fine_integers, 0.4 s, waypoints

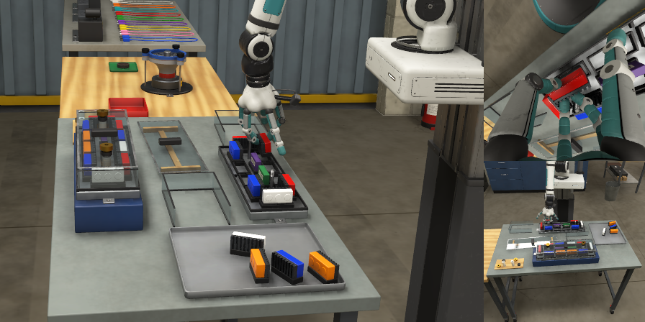R 412 -122 928, -12 -14 -98, 99 8 -14, 23, tips 0 -21 146, 95 -31 143, 11 15 146, -11 15 146, -89 -29 145. Base. Camera 696 1819 1583, -11 -93 -35, -99 10 5
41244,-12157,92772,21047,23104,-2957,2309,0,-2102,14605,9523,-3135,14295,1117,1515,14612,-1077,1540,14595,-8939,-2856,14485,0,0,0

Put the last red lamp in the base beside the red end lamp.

41257,-11979,92707,21050,23101,-2958,855,0,-452,13681,9935,-3276,13999,673,65,13825,-760,244,13989,-9001,-2923,14504,-8,5,2
